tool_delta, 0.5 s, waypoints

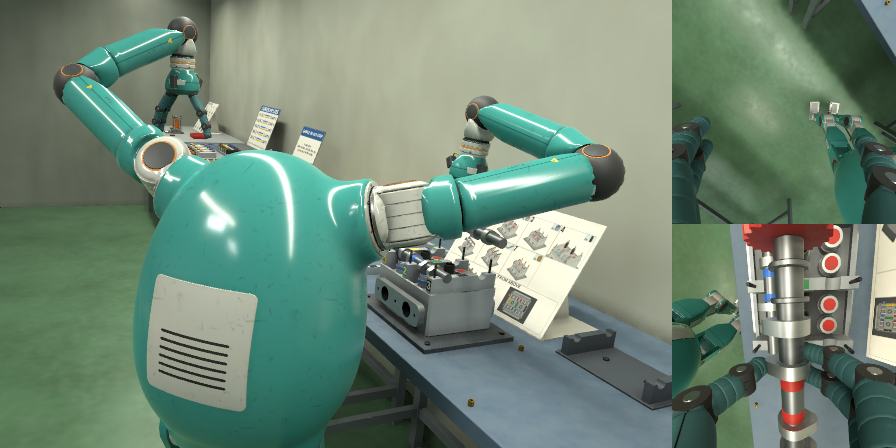R 285 274 1203, -10 99 1, 90 9 42, 28, tips 0 -22 145, 12 23 146, -12 23 147. L -380 145 1454, 0 100 0, 93 0 -36, 126, tips 0 75 145, 12 -74 147, -12 -74 147. Base. Camera 1400, 2 24 97, 100 -7 0

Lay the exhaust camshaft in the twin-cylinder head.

R594519544503506503486t500528487i500477491m500475490 L500500500500500500500 B500500500
